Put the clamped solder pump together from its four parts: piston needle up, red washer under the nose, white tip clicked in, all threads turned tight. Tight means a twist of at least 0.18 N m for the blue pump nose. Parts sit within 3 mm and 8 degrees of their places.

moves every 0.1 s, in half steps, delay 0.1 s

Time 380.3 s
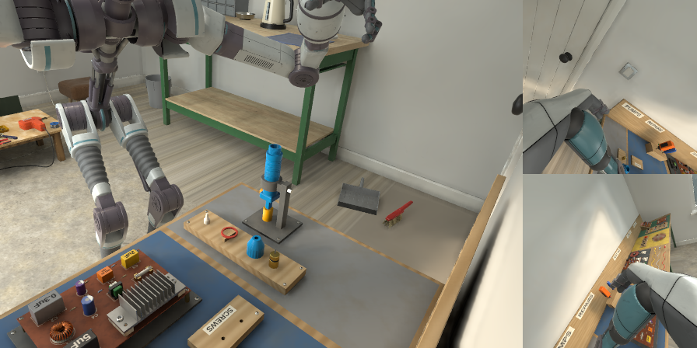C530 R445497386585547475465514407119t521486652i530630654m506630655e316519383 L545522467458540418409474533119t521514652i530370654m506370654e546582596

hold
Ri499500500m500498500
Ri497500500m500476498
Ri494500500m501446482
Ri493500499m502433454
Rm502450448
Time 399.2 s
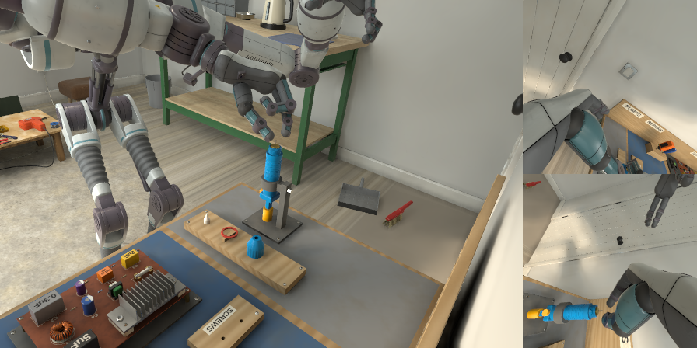C530 R512568411539567437591482537006t521539653i524577655m509554589e370501383 L545522467458540418409474533119t521514652i530370654m506370654e546582596

R501478498m500500503e496498501
R501492498i500499500
Ri500499500
hold
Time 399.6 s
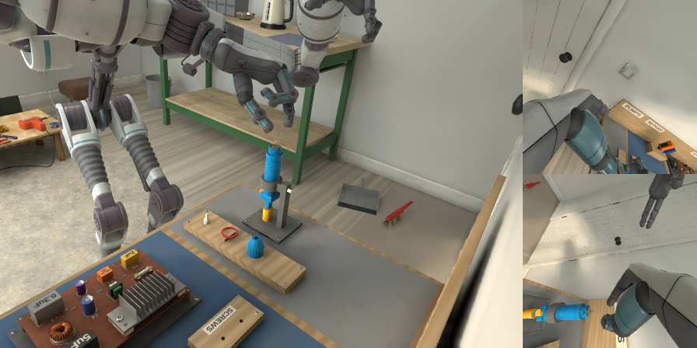C530 R513564411539567437591482537008t521538654i523579655m509554592e369501383 L545522467458540418409474533119t521514652i530370654m506370654e546582596

Ri500501500
Rt500495501i499508501
Rt500479503i498524503
Rt500462501i498540500
Rt500457498i499541496
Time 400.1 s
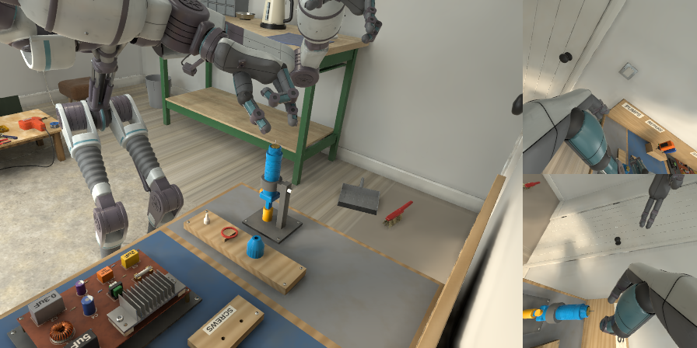C530 R512564411539567437591482537028t521526656i522594658m509554592e369501383 L545522467458540418409474533119t521514652i530370654m506370654e546582596

Rt500467496i500528495
hold
hold
hold
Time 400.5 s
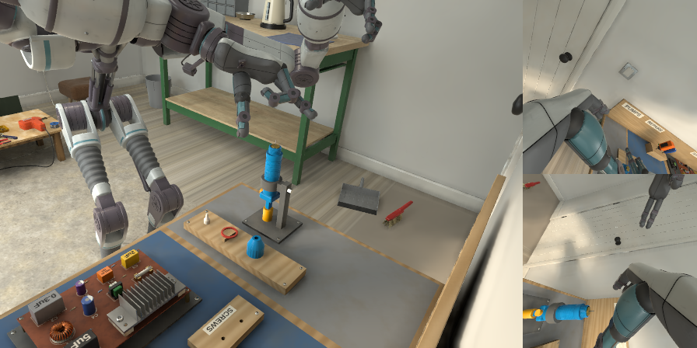C530 R512564411539567437591482537084t521488652i521629653m509554592e369501383 L545522467458540418409474533119t521514652i530370654m506370654e546582596

R491484490505502503500t500505501i500499500e482502496
R479470475514504505500t500509502i500495502e461510492
R460470451522506506500t500512502i500492502e434524487
R443486435529508509500t500512500i500490501e417532485
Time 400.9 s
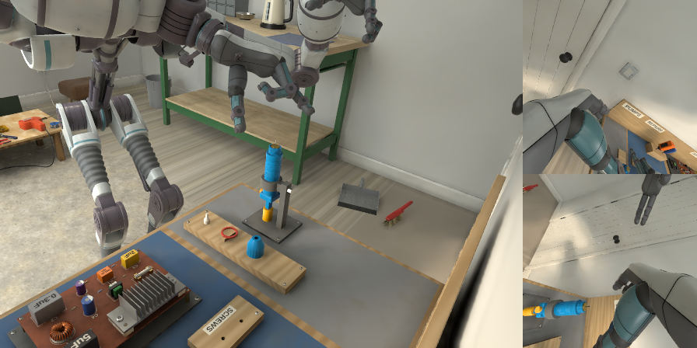C530 R510560408536572441592482535077t521493653i521627654m509554592e365502382 L545522468458540418409474533119t521514652i530370654m506370654e546582596

R439516427534510511500t500511500i500489501
R446546430535510513500t500509500i500490500
R461576448535512513500t500509500i500490500
R476594465535512513500t501509497i500490499e485538490
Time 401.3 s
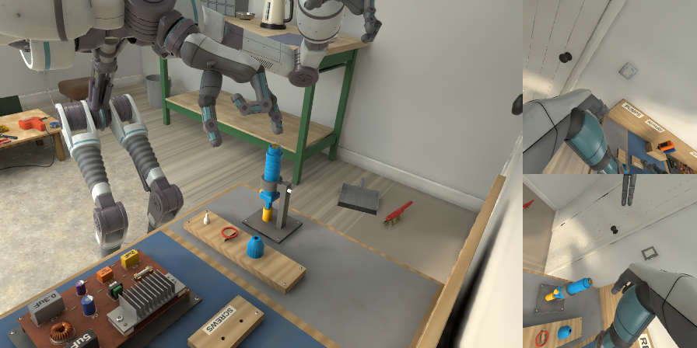C530 R497566394526586457596483524057t521506653i521613655m509554592e350508380 L545522467458540418409474533119t521514652i530370654m506370654e546582596

R490604478533512516500t501510490i500489493e508534490
R495604483533514516500t502510485i501489488e520534490
R499604490531514516500t502509483i502490484e526542489
R500598492529512515500t501505490i501497492e528542490
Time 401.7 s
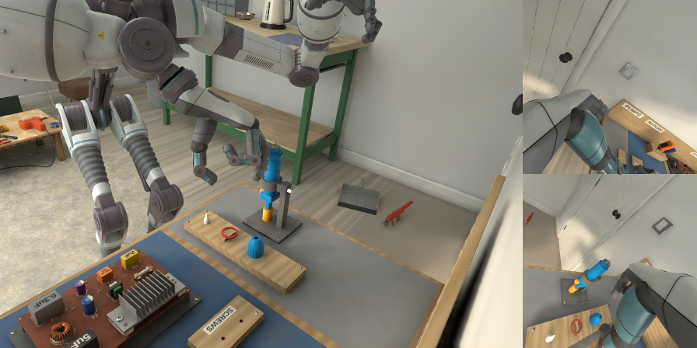C530 R494587391513597478599489511036t523520642i522597646m509554592e350516377 L545522467458540418409474533119t521514652i530370654m506370654e546582596

R500588492525510514500t501504494i502497492e527534493
R500574492522510513500t500504497i500499501
R499562496517508510500t501509497i501492500m500500498
R499550498512506507500t500500499i501498498m500500501
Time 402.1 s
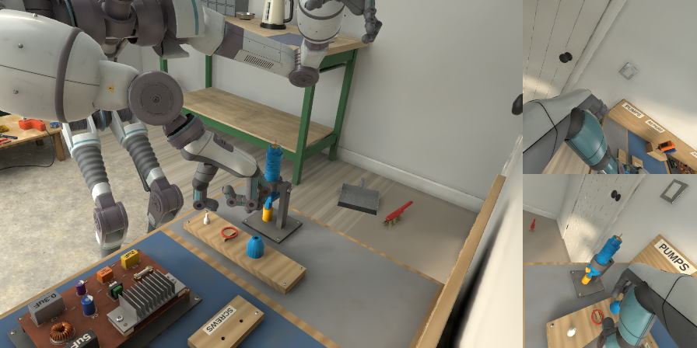C530 R494605390502600495600498502027t524526633i524593638m509554592e356524376 L545522467458540418409474533119t521514652i530370654m506370654e546582596

R499536498507502504500t500504502i501493496m500500499
R499524498t500496501i500502497m500500502
hold
R500504500
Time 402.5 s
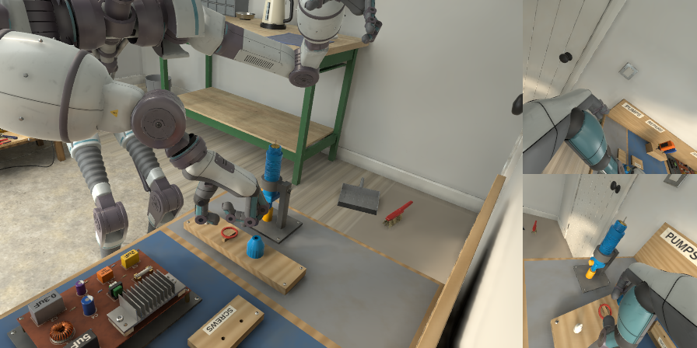C530 R494612390500600500600500501023t524528634i525589635m509554592e358529375 L545522467458540419409474533119t521514652i530370654m506370654e546582596

Rt500498500i500502500
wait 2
R502514501t500501500i500499500e506498500
R502528501
R502532499
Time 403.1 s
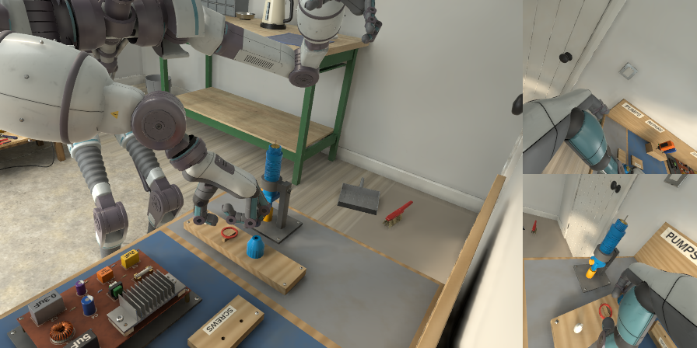C530 R494613390500600500600500501027t524525633i525592635m509554593e358529375 L545522467458540418409474533119t521514652i530370654m506370654e546582596

R499524498500502500500
R499510498
R500502500
hold
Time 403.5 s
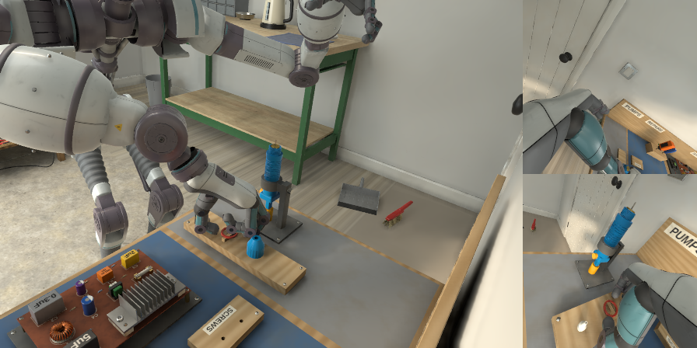C530 R494618390500600500600500500026t524526633i525591635m509554593e359531375 L545522467458540419409474533119t521514652i530370654m506370654e546582596

hold
Rt500502500i500498500
Rt500505500i501495500
Ri501495500
Rt500504500i501495500
Ri501495500
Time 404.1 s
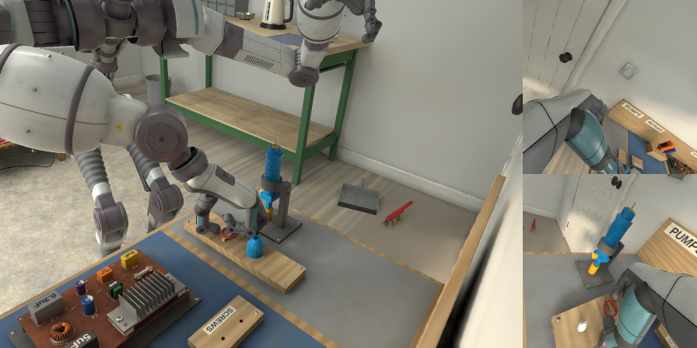C530 R494618390500600500600500500020t524530633i525587635m509554593e359531375 L545522467458540418409474533119t521514652i530370654m506370654e546582596

Ri500495500
Rt499502500i500495500
Rt499503500i500495500
Rt500499500i500499500
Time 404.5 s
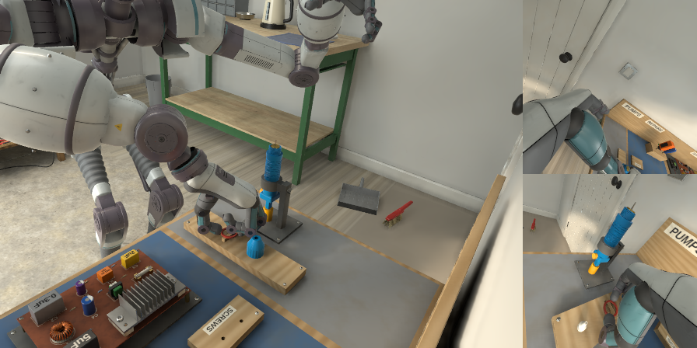C530 R494618390500600500600500500015t524532634i526581635m509554593e359531375 L545522467458540418409474533119t521514652i530370654m506370654e546582596

Rt500501499i500498499m500500498
Rt501502498m500499496
Rt501504499i501497499
R500498500m500500496
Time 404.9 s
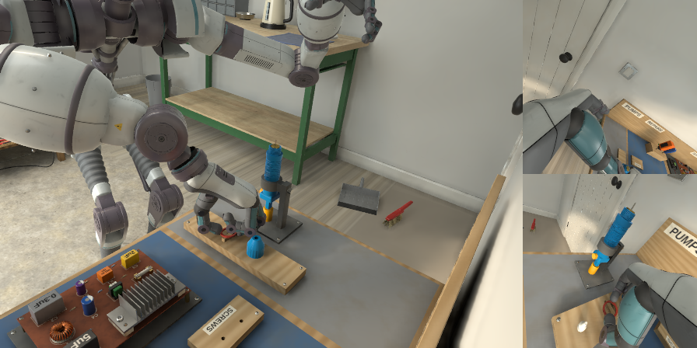C530 R494618390500600500600500500014t524532633i526579635m509554591e359531375 L545522467458540418409474533119t521514652i530370654m506370654e546582596

R502486501t500503499i501496499m500500496
R502472501m500500496
R503448503500498500500t500503499i500496499m500500496e497474503
R506430507500494500500e497464503
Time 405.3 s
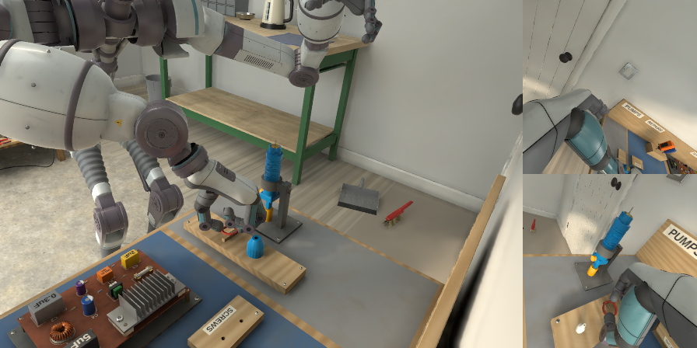C530 R494615390500600500600500500012t525534634i526579635m509554586e359530375 L545522467458540419409474533119t521514652i530370654m506370654e546582596

R511412511500492500500m500500497e502464506
R514404513500492500500m500501497e502466506
R514400515500492500500e504462507
R517398516502492499500e508462508
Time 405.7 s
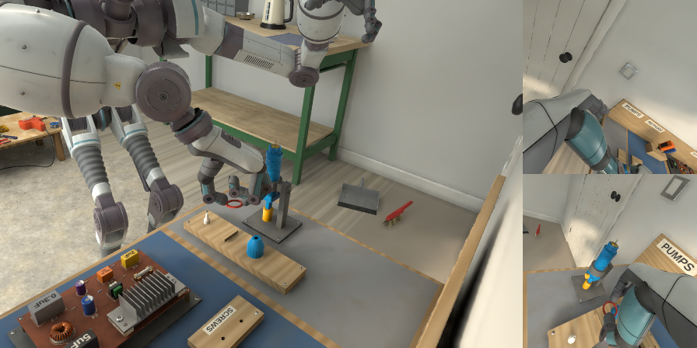C530 R496598392500600499600500505013t525534634i526579636m509554583e359523376 L545522467458540418409474533119t521514652i530370654m506370654e546582596

R520400519502492501500e517458510
R525404524501492502500
R531414531500492500500
R536430534500492500500
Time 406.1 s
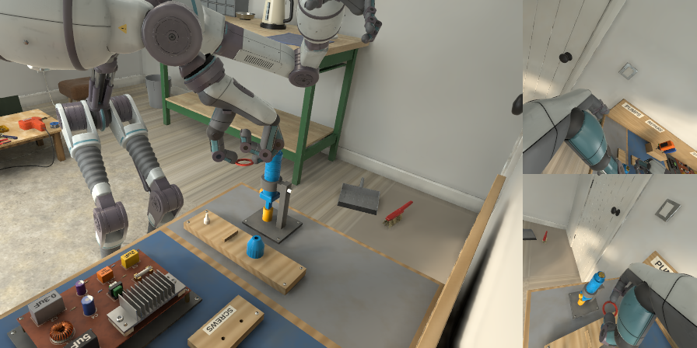C530 R500577396500600500599500511013t525534634i526579636m509555581e362514378 L545522467458540419409474533119t521514652i530370654m506370654e546582596

R540458539500492500500e544476511
R543486542500494500500e546482510
R537510538500496500500e543496507
R528520526e532504504
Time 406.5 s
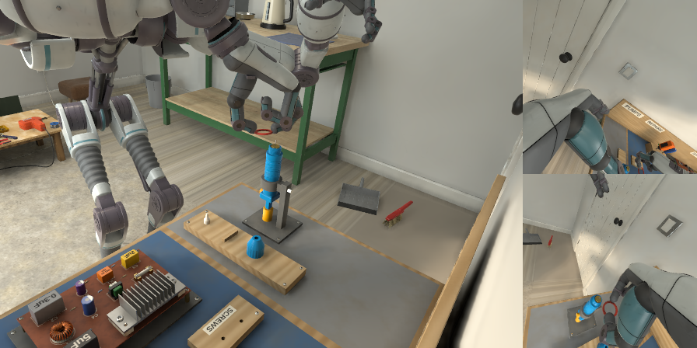C530 R508568404500600500599500516013t525534634i526579636m509555581e370510380 L545522467458540419409474533119t521514652i530370654m506370654e546582596

R514522513500498500500
R505518505
R500512500
R500504500
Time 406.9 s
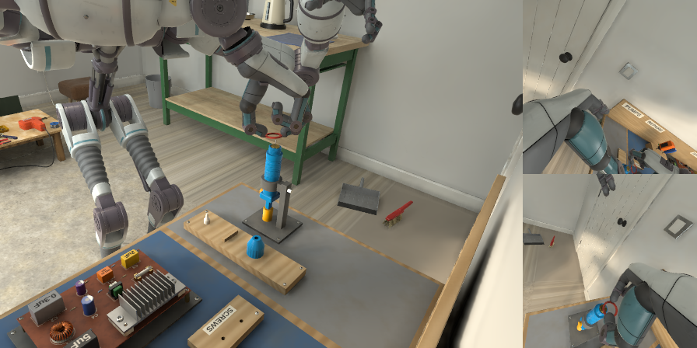C530 R512571407499600500598501517013t525534634i526579636m509555581e375511380 L545522467458540419409474533119t521514652i530370654m506370654e546582596

hold
hold
R502500501502500501500
R503502503507500502500
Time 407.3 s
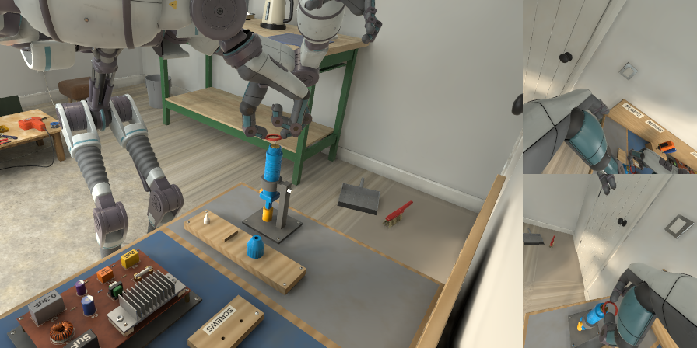C530 R512572407500600500598500517013t525534634i526579636m509555581e375511380 L545522467458540418409474533119t521514652i530370654m506370654e546582596

R505504505509500504500
R507506504510500506500
R508508506510500508500
R507508504512500507500
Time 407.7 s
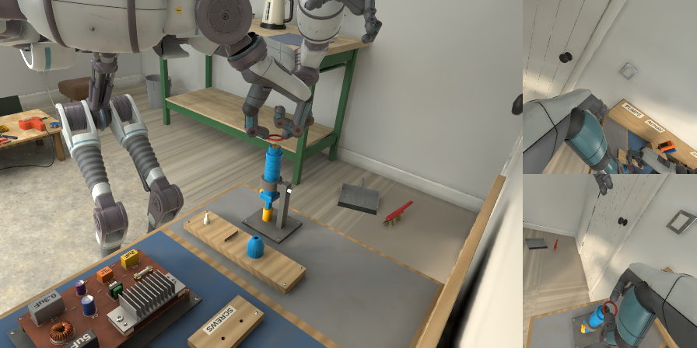C530 R513573409496600506598503517013t525534634i526579636m509555581e377513380 L545522467458540418409474533119t521514652i530370654m506370654e546582596

R505508503512500507500
R502510499510500506500
R500512500507500504500e506504500
R502512499505500503500e506504500
